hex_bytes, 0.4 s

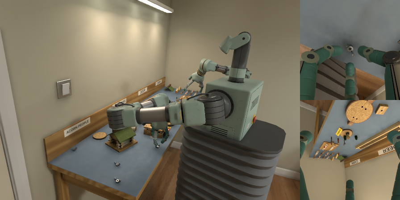R 346 348 1445, -21 79 58, -89 -40 22, 140, tips 0 -78 147, 67 39 147, -68 39 147. L 73 554 941, 0 100 0, -61 0 79, 32, tips 0 25 146, 21 -12 146, -21 -12 146. Base. Camera 597, 2 31 95, 100 -5 0

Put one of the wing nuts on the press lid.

80080080080080080002E8008008008008008008008008008008069298048037E3C48800800800800800800800800800800800800
